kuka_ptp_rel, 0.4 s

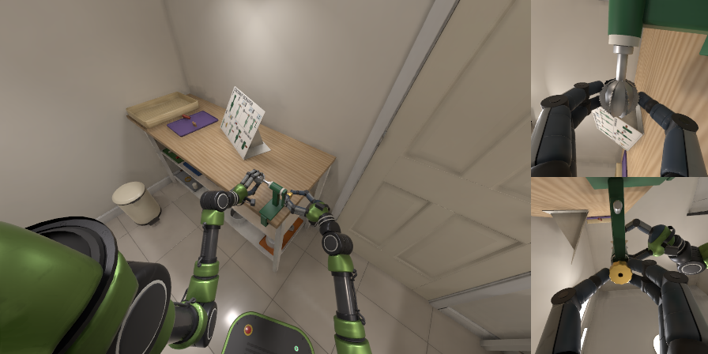R joints -15 -5 114 38 -21 -127, 559 46 987, 38 93 1, -93 38 -3, 21, tips 0 -20 145, 12 19 146, -12 18 146. L joints 12 -2 123 27 -78 -31, 618 202 983, 92 -40 1, 1 0 -100, 43, tips 0 31 144, 12 -30 146, -12 -29 146. Torso joints 543. Base. Head 16 46. Camera 111 24 1550, 67 19 -72, 28 -96 0

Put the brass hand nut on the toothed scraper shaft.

R: PTP_REL {A1 -0.90, A2 0.65, A3 -0.50, A4 -2.94, A5 0.04, A6 3.31}
R: GRIP(6.4)
L: GRIP(27.8)
